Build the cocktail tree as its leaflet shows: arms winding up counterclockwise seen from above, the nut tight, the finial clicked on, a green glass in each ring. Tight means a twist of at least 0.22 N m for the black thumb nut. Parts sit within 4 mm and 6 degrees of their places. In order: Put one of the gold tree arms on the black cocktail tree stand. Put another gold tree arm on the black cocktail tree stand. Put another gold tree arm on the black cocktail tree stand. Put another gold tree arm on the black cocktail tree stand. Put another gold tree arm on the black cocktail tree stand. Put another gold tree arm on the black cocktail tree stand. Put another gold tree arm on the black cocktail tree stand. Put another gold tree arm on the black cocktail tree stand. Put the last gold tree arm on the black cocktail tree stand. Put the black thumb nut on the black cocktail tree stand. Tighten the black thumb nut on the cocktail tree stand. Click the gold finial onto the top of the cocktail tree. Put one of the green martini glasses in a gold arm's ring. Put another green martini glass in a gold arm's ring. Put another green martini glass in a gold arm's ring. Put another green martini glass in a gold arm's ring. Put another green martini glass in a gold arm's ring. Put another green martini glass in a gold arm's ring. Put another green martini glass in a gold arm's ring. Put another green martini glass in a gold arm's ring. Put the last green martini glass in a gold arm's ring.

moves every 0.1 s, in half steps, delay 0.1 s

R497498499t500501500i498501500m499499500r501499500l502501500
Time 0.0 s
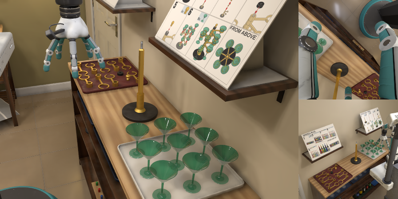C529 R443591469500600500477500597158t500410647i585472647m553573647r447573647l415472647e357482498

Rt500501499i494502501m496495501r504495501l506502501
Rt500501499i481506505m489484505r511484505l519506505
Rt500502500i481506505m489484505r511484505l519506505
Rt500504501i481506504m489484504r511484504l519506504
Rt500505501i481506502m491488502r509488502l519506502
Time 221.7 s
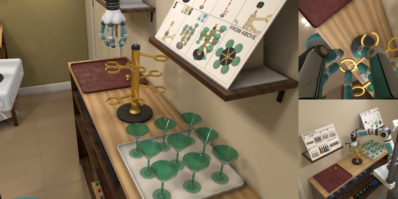C529 R465607567505600500547498412042t500471647i527491646m517523646r483524646l472491646e385511507

R483566536499466492500
R483564536499464492500
R483564536497464492500
R484564538498466494500
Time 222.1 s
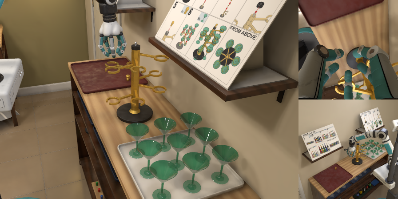C529 R462622576510600501568494427042t500471647i527491646m517523646r483524646l472491646e387514512

R483564540500466494500
R483564542500466494500
R484562544498466494500
R485562548498464494500
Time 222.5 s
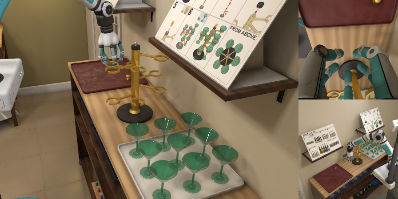C529 R459636585514599502585489448042t500471647i527491646m517523646r483524646l472491646e390519520

R486562550500464494500
R487560552500466494500
R486558554498466494500
R488560560498466494500
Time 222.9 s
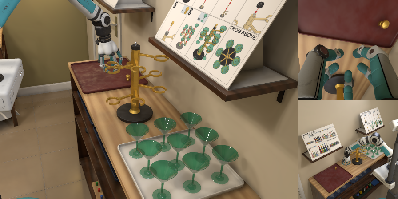C529 R456650597517598504595485473042t500471647i527491646m517523646r483524646l472491646e393526530

R489560564498466494500
R494554564498466494500
R498548565496466495500
R510536556496466499500
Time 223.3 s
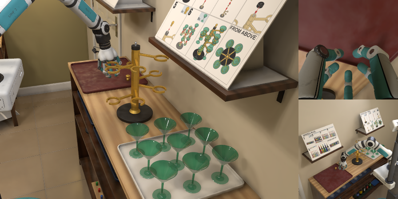C529 R455664612519598506598481499042t500471647i527491646m517523646r483524646l472491646e396538541

R522522549495466504500
R537504538495466508500
R547492530493468511500
R554488525493472511500
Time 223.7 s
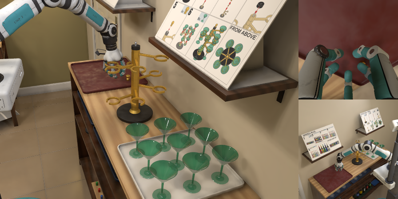C529 R461668622513599505596486525042t500471647i527491646m517523646r483524646l472491646e400551548

R555490523493476511500
R547494519496484508500
R537500514
R522502507
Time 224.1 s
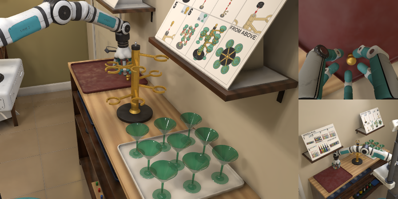C529 R472667627506600502592494540042t500471647i527491646m517523646r483524646l472491646e407568550

hold
R499496498
R497496497500500500500
hold
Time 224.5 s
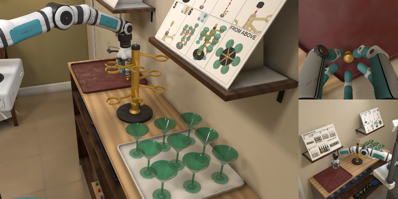C529 R474667628506600502592494540042t500471647i527491646m517523646r483524646l472491646e409573551

hold
R501506497
R504518499
R504526499501500502500
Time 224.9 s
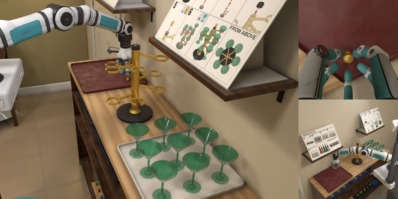C529 R475668628506600502592494540042t500471647i527491646m517523646r483524646l472491646e409575551

R501526497
R499524498
R499520498
R499514496
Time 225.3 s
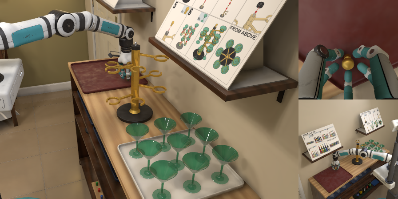C529 R475675629505600502592495540042t500471647i527491646m517523646r483524646l472491646e410581551

hold
hold
hold
R497496497
hold
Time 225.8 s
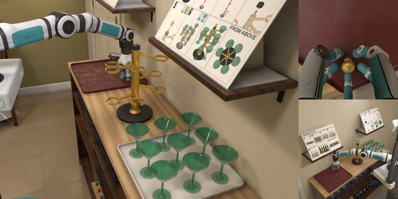C529 R475676629505600502592495540042t500471647i527491646m517523646r483524646l472491646e410583551

Rt500503500i498500500m499498500r501499500l502501500
Rt500506500i495502500m496496500r503496500l505502500
Rt500509500i492503500m495493500r505493500l508503500
Rt500511500i490503500m493491500r506491500l510503500
Rt500511500i489503500m493490500r507490500l511504500
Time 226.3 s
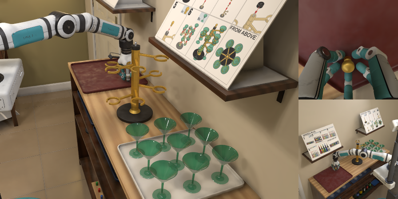C529 R475676629505600502592495540033t500477647i523493647m514520647r485521646l476492647e410583551

Rt500506500m495493500r507491500l510503500
Rt500505500r503496500l505502500
Rt500502499i498501499m498497499r501498499l502500499
Rt500507496i492503495m494492494r505493494l507502495
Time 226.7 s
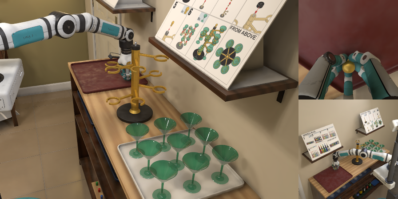C529 R475676629505600502592495540015t500486648i514495647m510513648r491513648l486495648e410583551

Rt500511493i487505491m490487490r509487490l513504491
Rt500513492i485505490m489485488r510485489l516505489
Rt500512493m489486490r510486490l515505491
Ri486504492
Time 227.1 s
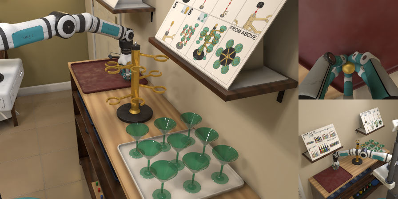C529 R475676629505600502592495540011t500488646i512496645m508511646r491512646l487496646e410583551

Rt500511494
hold
R497492497
R497482497
R494470496
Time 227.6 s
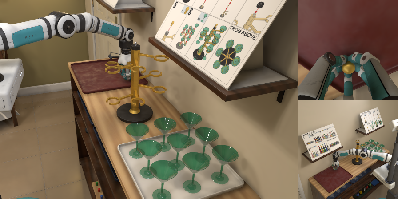C529 R475676629505600502592495540011t500488646i512496646m508511647r492512646l487496646e410582551

R486464490
R481464488
R479470489
R481480490
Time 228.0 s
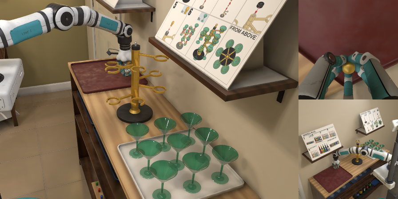C529 R473669628505600503592494540011t500488646i512496646m508511647r492512646l487496646e409573551

R489490493
hold
hold
hold
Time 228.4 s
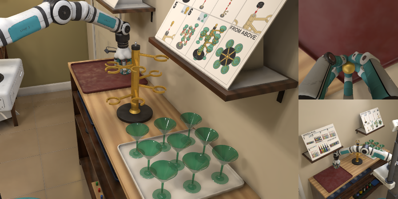C529 R471667627505600502592494540011t500488646i512496646m508511647r492512646l487496646e408568550

R506502483504500501500
R517508466510498503500
R531498446514500503500
R537484431517502505500
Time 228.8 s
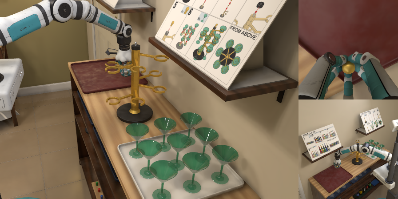C529 R473669622504600507591494540011t500488646i512496646m508511647r492512646l487496646e409565548

R533456428512504504500
R527434433504506501500
R519418442
R516414445497500497500i487505492m489486489l514505492
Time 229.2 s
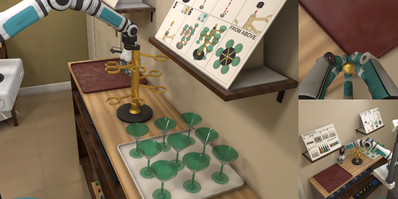C529 R480658608503599514593492536011t500488646i512496646m508511647r492512646l487496646e412551538

R514414446494498496500
R512414447494496496500
R512414445492498496500
R509416442489498500500
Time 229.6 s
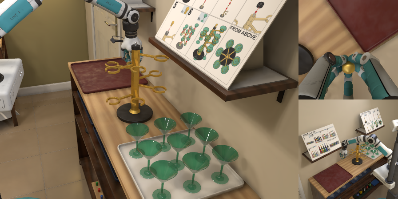C529 R484640596506599511592491538011t500488646i512496646m508511646r491512646l487496646e409538529

R505424443490498502500
R504432445490500502500
R501448457
R501464472494500502500
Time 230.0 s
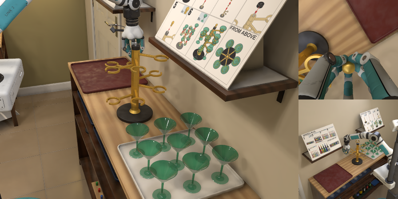C529 R485624584505600504592494539011t500488646i512496646m508511646r491512646l487496646e405530523

R501482485
R500494494
hold
hold
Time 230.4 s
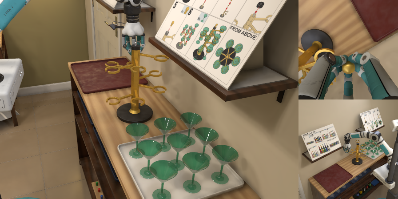C529 R485621582504600502592495539011t500488646i512496646m508511646r491512646l487496646e405528521

R497496499i488504493m488486489
R497486499e501490502
R499470498e501474502
R499456496e501462502
R499452496e500458500
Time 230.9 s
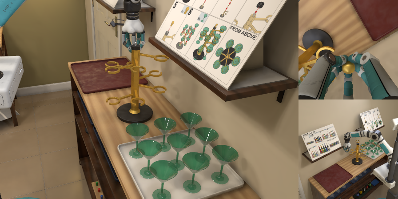C529 R485617582504600502592495539011t500488646i512496646m508511646r491512646l487496646e404525521

R499456496e501458502
R499466498e501468502
R497484499e501486502
hold
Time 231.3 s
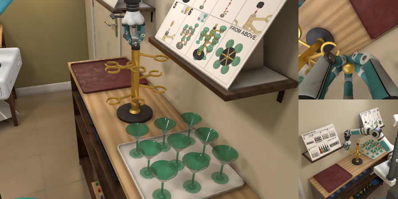C529 R485609582504600502592495539011t500488646i512496646m508511646r491512646l487496646e405516521

hold
R499494496
hold
R498496494
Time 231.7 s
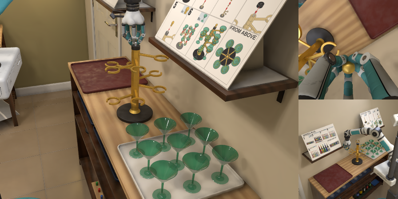C529 R485609582504600502592495539011t500488646i512496646m508511646r491512646l487496646e405516521

R499488485
R501476472
R503462454
R503448439
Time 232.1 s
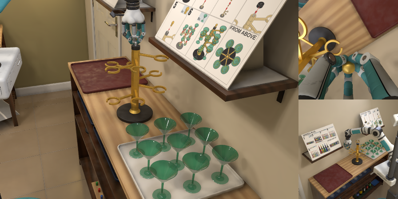C529 R486605578504600502592495539011t500488646i512496646m508511646r491512646l487496646e404514519

R504438430
R505436426r510485489
R506436423498500501500
R507438421
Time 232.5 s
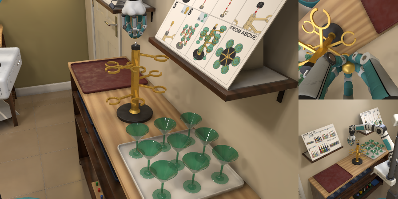C529 R487592563504600503592495539011t500488646i512496646m508511646r491512646l487496646e399507511

R507448419
R505460415
R505478421
R505496432
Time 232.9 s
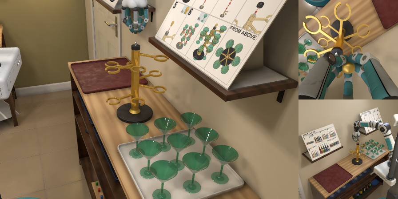C529 R489582545504600502592495540011t500488646i512496646m508511646r491512646l487496646e395502503

R502512459
R498520484
R499514496
R497504499
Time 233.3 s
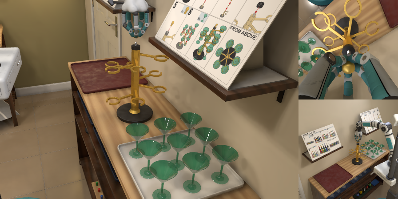C529 R489585538504600502592496539011t500488646i512496646m508511646r491512646l487496646e394501499

hold
hold
R497504499i489503493
R496512501
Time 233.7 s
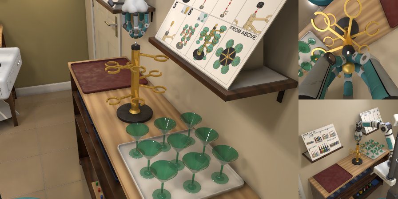C529 R489586538504600502592496539011t500488646i512496646m508511646r491512646l487496646e394501499

R496516499
R497514497
R499512496
R499510496
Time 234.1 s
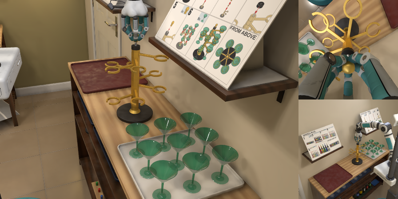C529 R489590539504600502592496540011t500488646i512496646m508511646r491512646l487496646e395501500

hold
hold
R497498499
hold
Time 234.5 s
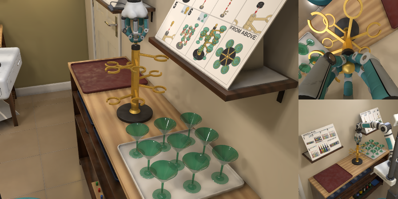C529 R489591539504600502592496539011t500488646i512496646m508511646r491512646l487496646e395501500

hold
R499498496
hold
R499500496
R499506496
R497512497
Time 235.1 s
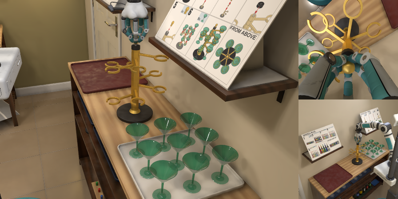C529 R489591539504600502592496539011t500488646i512496646m508511646r491512646l487496646e395501500

R497514497i489503494m488485488r511486489l513506491
R497516497
R497520497
R499522498
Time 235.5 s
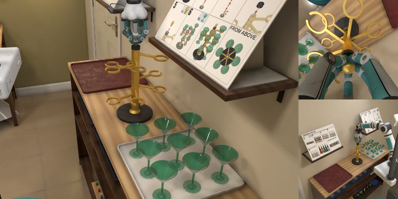C529 R489593539505600502592495539011t500488646i512496645m508511646r492512646l487496645e395501500

Ri486505491m490486490r509487491l515505491
R497520497
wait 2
R497512497
R497504497
